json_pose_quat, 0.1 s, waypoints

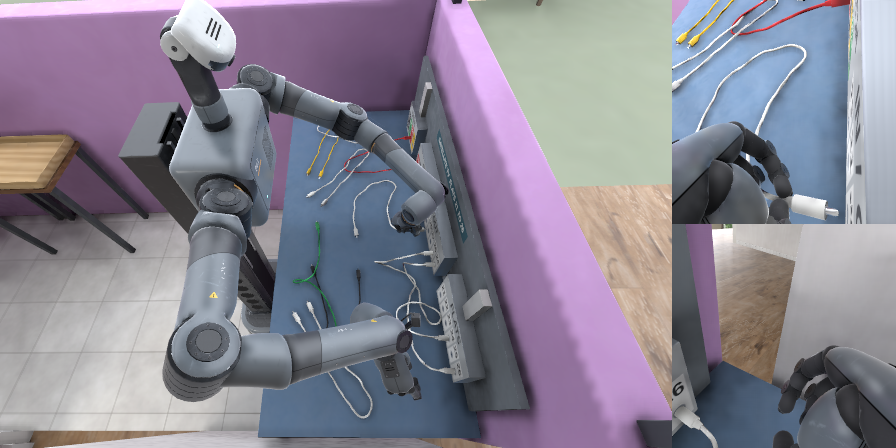R 485 -483 144, 40 11 -91, 9 -99 -8, 6, tips 18 30 107, 25 62 108, 6 44 75, -13 41 67. L 565 -35 71, 38 -20 -90, 55 -74 39, 0, tips 15 -39 107, 25 -53 109, 6 -45 63, -14 -43 56. Base. Camera 334 -569 984, -3 53 -85, 100 -1 -4
{"right": {"position": [0.485, -0.483, 0.144], "rotation": [0.050, -0.976, -0.037, -0.208], "gripper": 0.006, "thumb": [0.018, 0.030, 0.107], "index": [0.025, 0.062, 0.108], "middle": [0.006, 0.044, 0.075], "ring": [-0.013, 0.041, 0.067]}, "left": {"position": [0.565, -0.035, 0.071], "rotation": [0.160, 0.921, 0.322, 0.150], "gripper": 0.000, "thumb": [0.015, -0.039, 0.107], "index": [0.025, -0.053, 0.109], "middle": [0.006, -0.045, 0.063], "ring": [-0.014, -0.043, 0.056]}, "base": [0.000, 0.000, 0.000]}

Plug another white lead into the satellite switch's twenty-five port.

{"right": {"position": [0.486, -0.484, 0.143], "gripper": 0.007, "thumb": [0.017, 0.030, 0.108], "index": [0.026, 0.062, 0.109], "ring": [-0.013, 0.041, 0.066]}, "left": {"position": [0.567, -0.036, 0.062], "rotation": [0.159, 0.921, 0.323, 0.151], "thumb": [0.018, -0.046, 0.104], "index": [0.024, -0.047, 0.105], "ring": [-0.013, -0.042, 0.056]}}
